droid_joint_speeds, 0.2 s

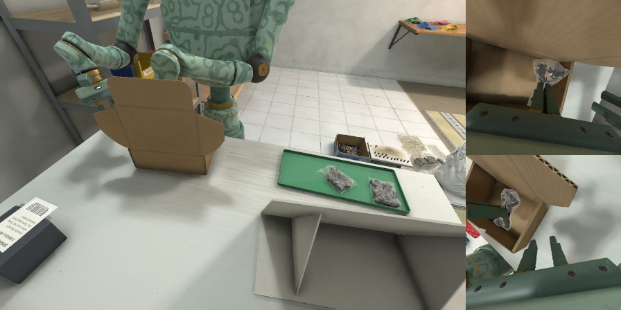R joints 14 22 -9 106 84 -121 13, 422 -222 931, 14 35 -93, 76 -64 -13, 26. L joints 27 -8 -51 86 39 -103 93, 414 -94 908, 30 -22 -93, 9 -96 25, 3. Torso joints 440. Base. Camera 903 255 1297, -73 -15 -66, -22 98 1

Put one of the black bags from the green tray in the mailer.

[0.00, 0.00, 0.00, 0.00, 0.00, 0.00, 0.00, 0.76, 0.13, 0.04, -0.09, -0.62, 0.16, 0.57, -0.31, 0.96, 0.001, 0.000, 0.000, 0.00]
